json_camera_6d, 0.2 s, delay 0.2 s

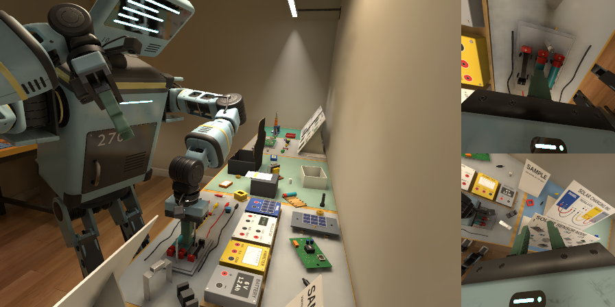R -188 -43 462, 48 87 -9, 21 -21 -95, 36. L -125 244 749, -5 96 29, -96 -13 26, 0. Base. Camera 505, 5 -96 -29
{"right": {"position": [-0.188, -0.043, 0.462], "rotation": [0.851, -0.443, 0.283, 0.206, -0.213, -0.955], "gripper": 0.036}, "left": {"position": [-0.125, 0.244, 0.749], "rotation": [-0.289, 0.264, -0.920, -0.956, -0.126, 0.265], "gripper": 0.000}, "base": [0.000, 0.000, 0.000]}

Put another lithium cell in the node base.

{"right": {"position": [-0.188, -0.042, 0.462], "rotation": [0.851, -0.443, 0.282, 0.206, -0.213, -0.955], "gripper": 0.036}, "left": {"position": [-0.126, 0.259, 0.753], "rotation": [-0.290, 0.264, -0.920, -0.956, -0.126, 0.265], "gripper": 0.000}, "base": [0.000, 0.000, 0.000]}
